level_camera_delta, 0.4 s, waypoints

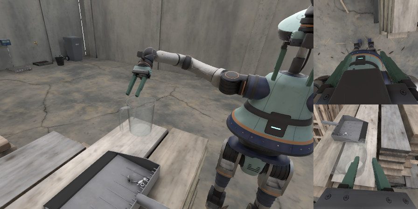R -90 284 670, -29 62 -73, -91 6 40, 36. L 434 138 501, 0 100 0, -88 0 47, 80. Camera 1526, 2 45 89, 100 -5 0

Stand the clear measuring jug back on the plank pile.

R521455554500500500544 L500500500
